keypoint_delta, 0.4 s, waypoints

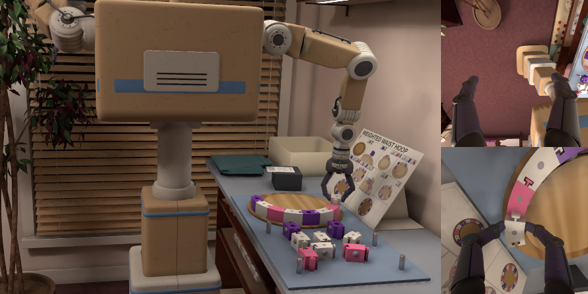R 428 551 1592, 0 100 2, -95 -1 31, 28, tips 0 -22 145, 0 23 146. L -455 101 1562, 0 100 0, 98 0 21, 126, tips 0 75 146, 0 -74 147. Base. Camera 1390, 1 23 97, 100 -4 0

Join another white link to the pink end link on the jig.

R500509500486500505514500496t500533483i500454472 L500500500500500500500500500 B500500500
